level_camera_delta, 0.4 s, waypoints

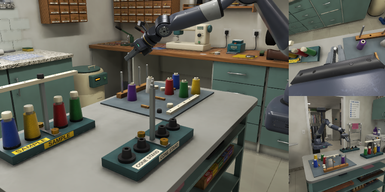R -74 206 1214, -68 63 36, 47 0 88, 10. Base. Camera 1274, 0 31 95, 100 1 0

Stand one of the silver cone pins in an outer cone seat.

R505499336500484500490 B500500500
